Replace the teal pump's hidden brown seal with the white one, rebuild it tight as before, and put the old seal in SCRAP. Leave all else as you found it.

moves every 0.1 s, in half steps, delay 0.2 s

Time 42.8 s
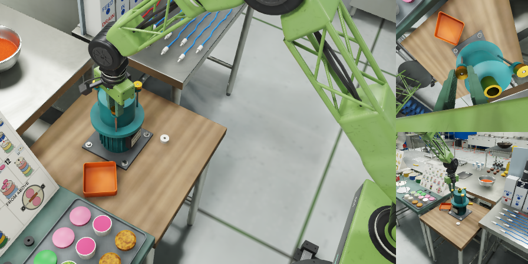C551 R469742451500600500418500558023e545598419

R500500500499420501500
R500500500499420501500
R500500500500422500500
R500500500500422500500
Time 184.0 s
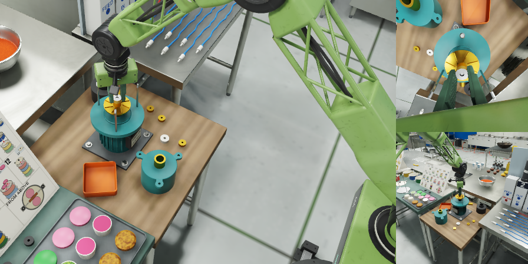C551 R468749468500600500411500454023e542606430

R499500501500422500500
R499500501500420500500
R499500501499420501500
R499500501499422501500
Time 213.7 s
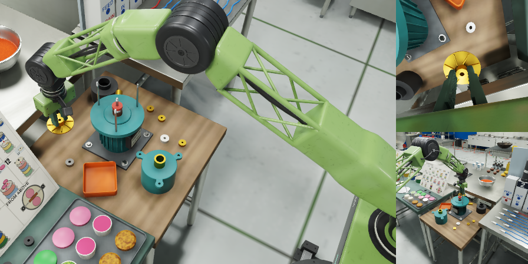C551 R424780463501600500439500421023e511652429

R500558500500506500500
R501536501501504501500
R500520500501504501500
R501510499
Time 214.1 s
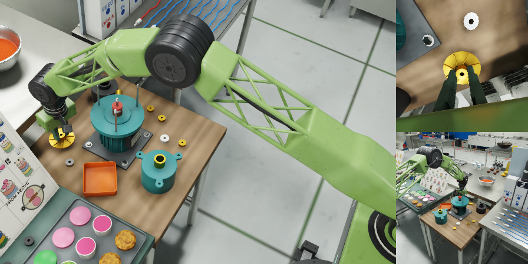C551 R423796463501600500435501424023e508661430

R500508500
hold
R500502500
hold
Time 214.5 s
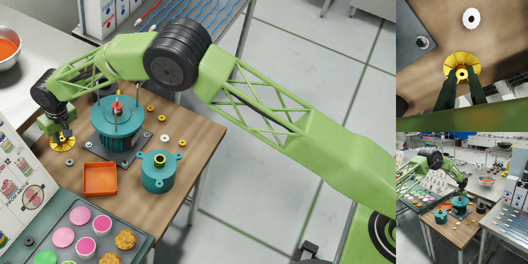C551 R423798463500600500434501425023e507662430

hold
R500504500500500500510
hold
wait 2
R500490500
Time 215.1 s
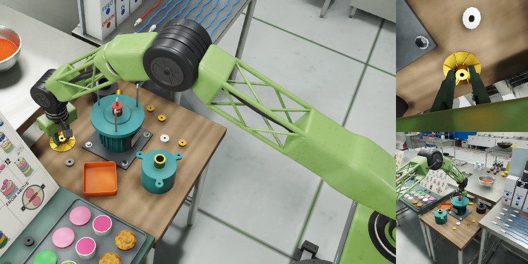C551 R423799463500600500434501425034e507663430

R500472500500498500500
R501446501500496500508
R501422501500494500500
R503406500500494500500
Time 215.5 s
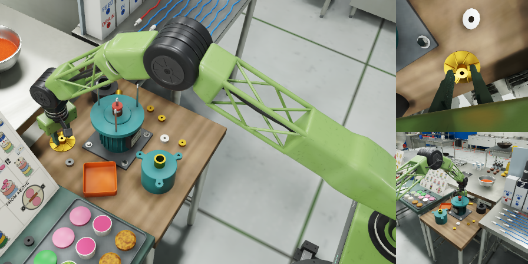C551 R424794463500600501435501424034e509658430

R506402500500494500500
R511402501499494499500
R514402501499494499500
R520402501500494500500
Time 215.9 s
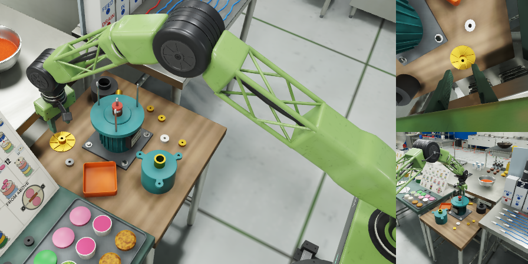C551 R424774463500600501439500421042e514644428

R524404503500494500500
R532406503500494500500
R541412504499494499500
R553418506499494499500
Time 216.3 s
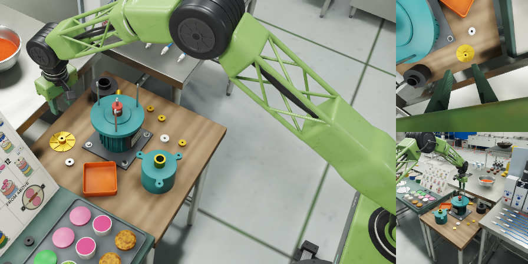C551 R429752464500600500442500418042e523628426

R565428510500494500500
R577446509500494500500
R589468510499494499500
R593496511499494499500
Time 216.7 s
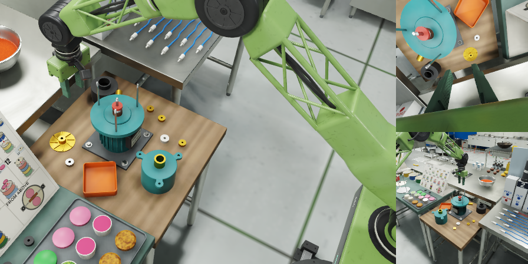C551 R442736465500600500446500416042e535611426

R593522511500494500500
R577544509500494500500
R553558506500494497500
R531562505500494497500
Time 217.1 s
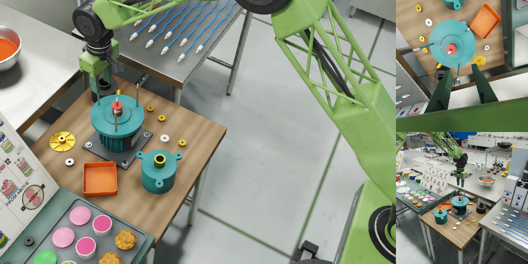C551 R462737467499600500450500413042e545602428

R513554502500494500500
R503538500500494500500
R500526500
R499514499
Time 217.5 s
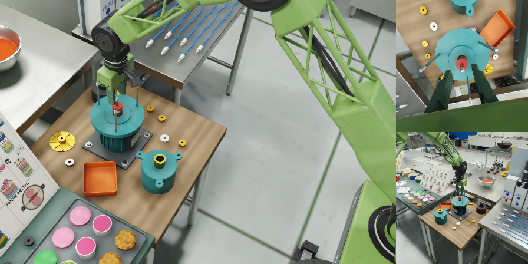C551 R468749468500600500454500411042e542606431

R500504500
hold
R500500500
hold
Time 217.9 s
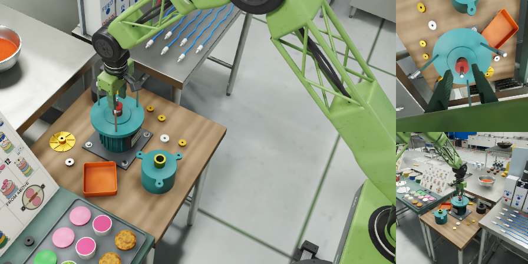C551 R468751468500600500455500411042e541607431

R500506500
R500520500
R500528500
R500522500
R500510500
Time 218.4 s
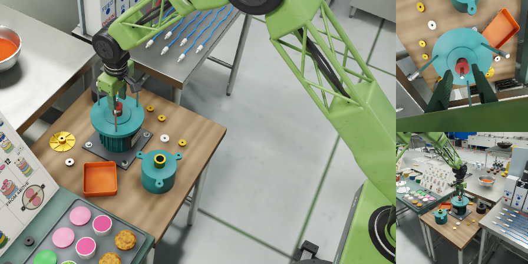C551 R468754468500600500455500411042e540609432

R500504500
R500502500500500500460
hold
hold
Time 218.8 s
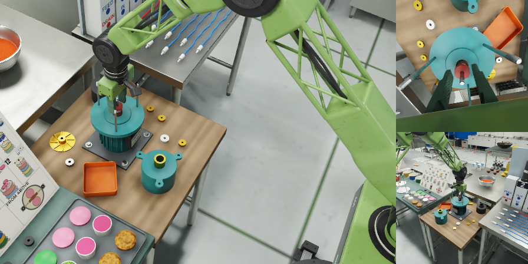C551 R468757468500600500455500411042e539610432

hold
hold
hold
hold
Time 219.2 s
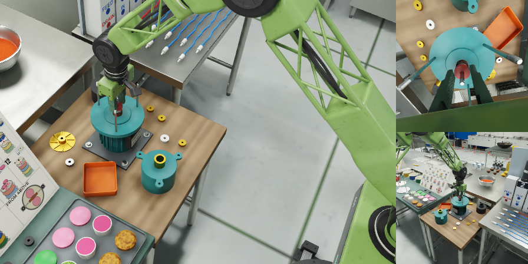C551 R468757468500600500455500411032e539610432

hold
hold
hold
R500476500
R500452500
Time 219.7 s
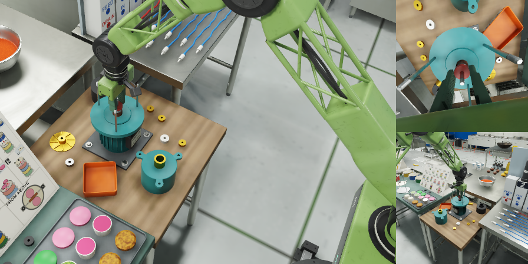C551 R468757468500600500455500411031e539610432

R501442499
R500450503
R504468523
R511484549
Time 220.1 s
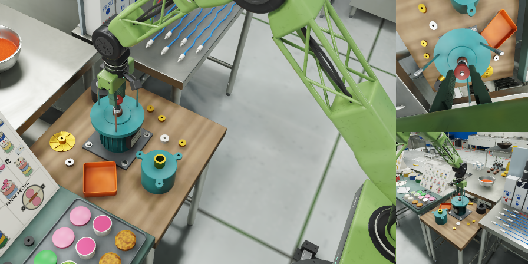C551 R468747468500600500455500411031e544604430

R518500578
R523510598
R522524603
R523540598
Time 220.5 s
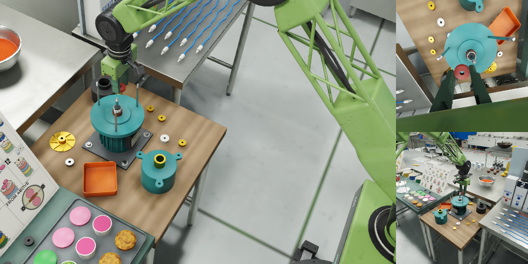C551 R471744481500600500455500411031e547606439

R522556591
R521572581
R514584567
R512594553501498501500
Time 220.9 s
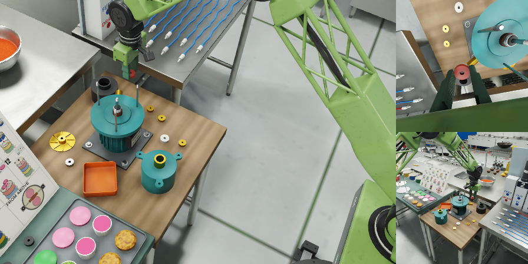C551 R476754502501600500455500411031e546617454

R509600540
R507604532
R504604520
R505600512
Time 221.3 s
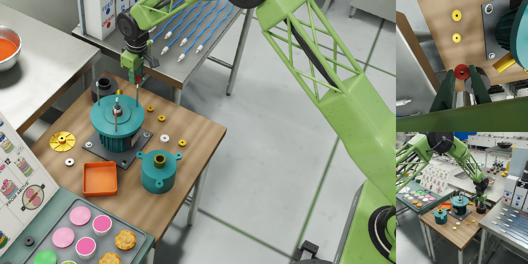C551 R478775513500600500456500410031e542632464

R502580506
R500560503
R500538500
R500524500
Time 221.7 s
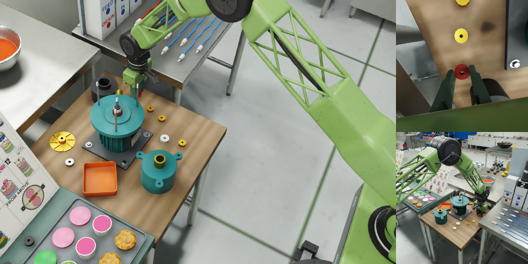C551 R479795515500600500456500410031e537645469

R500512500
R500510500
hold
hold
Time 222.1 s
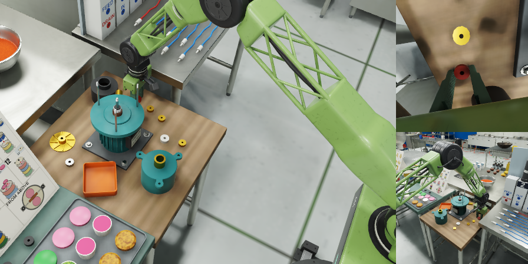C551 R479800515500600500456500410031e536648470

R500502500500500500510
hold
hold
hold
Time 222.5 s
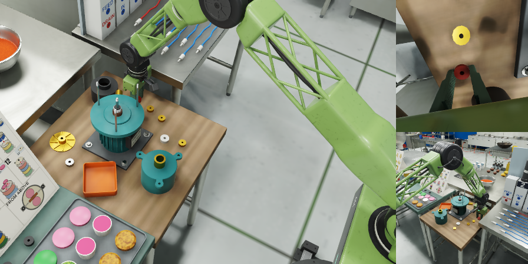C551 R479800515500600500456500410034e536648470

R500498500
R500484500
R500464500500500500495
R500434497
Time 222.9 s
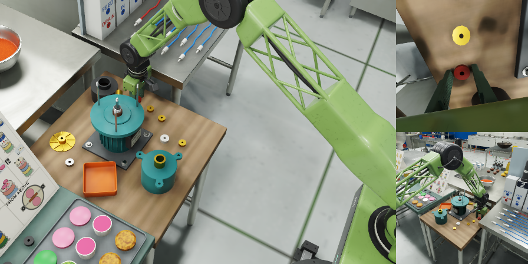C551 R479800515500600500456500410041e537647470

R499410496
R499396490
R497396484
R494396476
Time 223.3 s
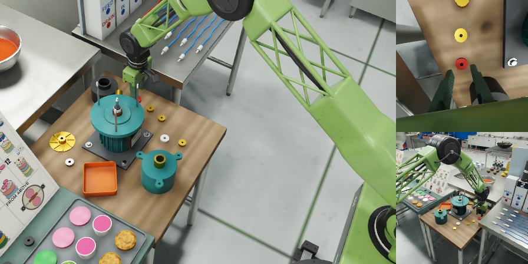C551 R479784515500600500456500410036e541634465

R491398468
R488404457
R488410447
R485418435
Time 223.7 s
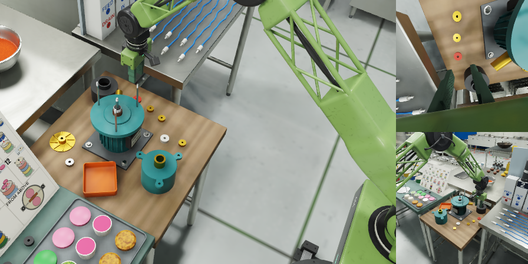C551 R477761509500600501456500410036e546618456

R483430424
R480446414
R477460405
R475480402
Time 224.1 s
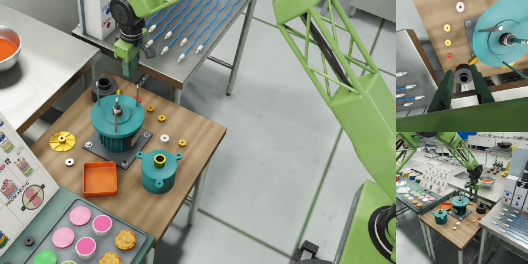C551 R474744493500600501456500410036e549606443

R477500405
R482518425
R489532451
R496544477
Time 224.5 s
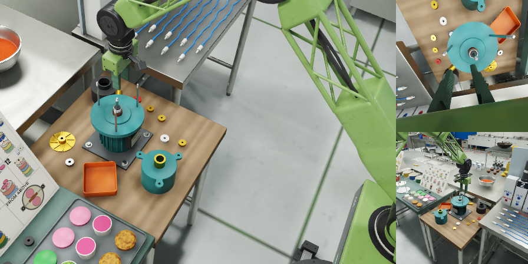C551 R469741473500600501456501410036e546602431

R498544491
R500534500
R500526500
R500516500
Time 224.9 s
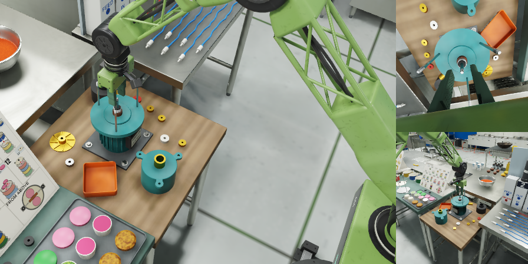C551 R468750468500600500456500410036e542607431

R500510500
hold
hold
R500500500
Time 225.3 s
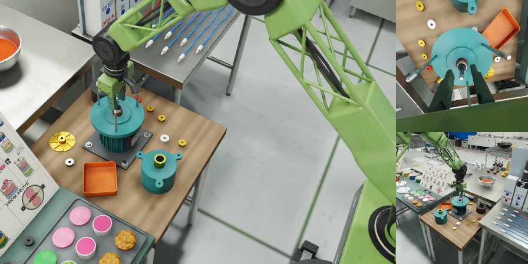C551 R468754468500600500456500410036e541608431

hold
R500502500
R500512500
R500526500500502500500
R500530500
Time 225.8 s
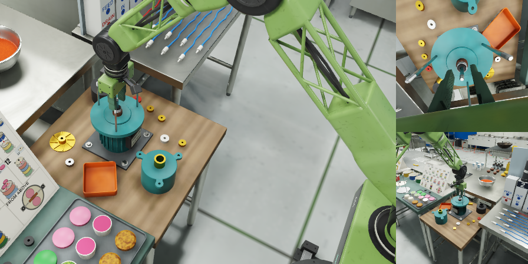C551 R468755468500600500456500410036e540609432

R500524500
R500516500
R500510500
R500504500
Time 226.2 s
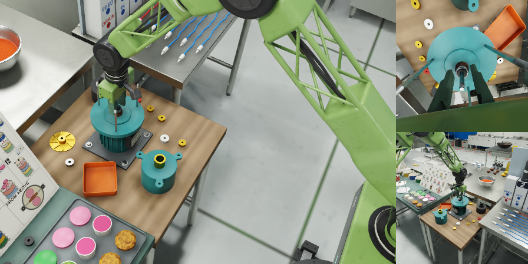C551 R468760468500600500455500411036e538612433

hold
R499500501500500500464
hold
R500500500
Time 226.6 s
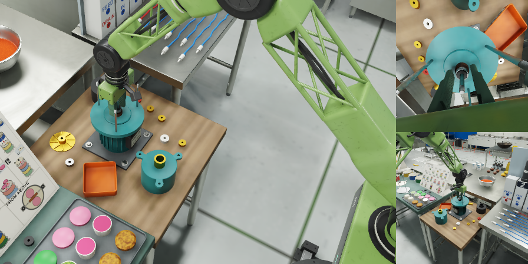C551 R468761468500600500455500411034e538612433

hold
hold
hold
hold
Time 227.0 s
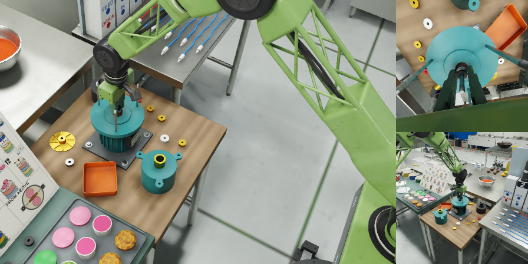C551 R468761468500600500455500411023e538612433

hold
R500480500
R500456500
R501428499
R503414500
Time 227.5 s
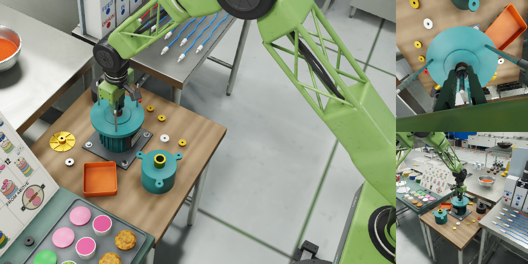C551 R468758468500600500455500411023e540609432

R512408505
R525416510
R546438518
R566462527
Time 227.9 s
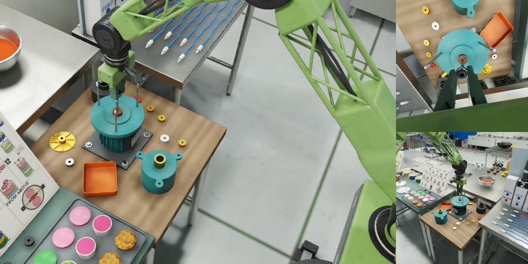C551 R470739469500600500455500411023e549598429

R582494535
R587520535499500499500
R584540535
R579554532
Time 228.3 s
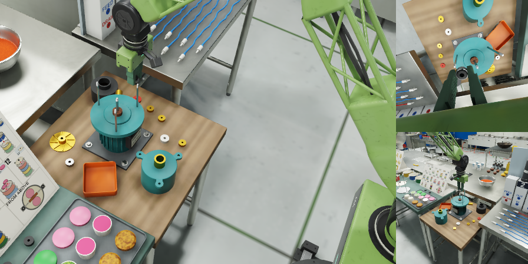C551 R485733475500600500455500411023e559591433

R571568528
R564578526
R555584523
R548588518
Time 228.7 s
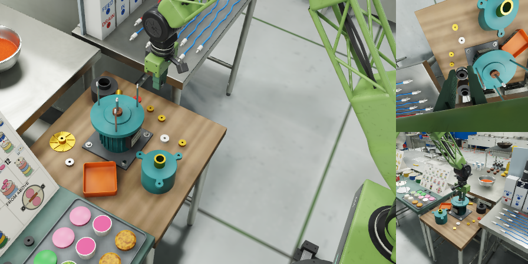C551 R502746482500600500455500411023e561594441

R540592515
R535594512
R528598510
R521598508
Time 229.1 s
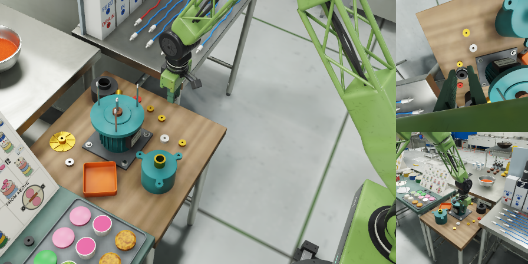C551 R512766486500600500455500411023e557605452

R514598506
R510592505
R505574503
R503554500
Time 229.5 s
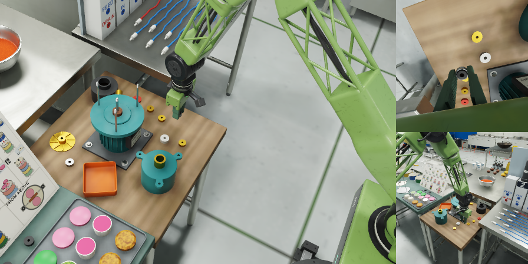C551 R516788487500600500455500411023e549620461

R501536499
R500524500
R500512500
R500508500
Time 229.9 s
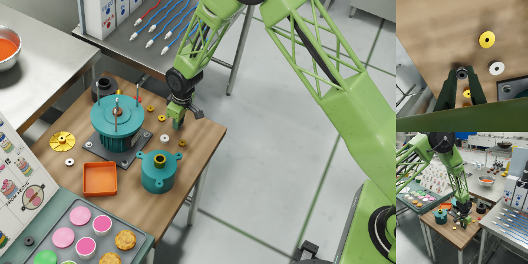C551 R517799487500600500455500411023e546627464

R500506500
hold
hold
R500502500500500500510
R500502500500500500509
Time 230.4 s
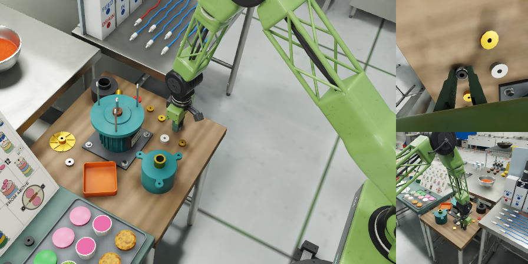C551 R517800487500600500455500411023e545628464

hold
hold
R500488500
R500468500
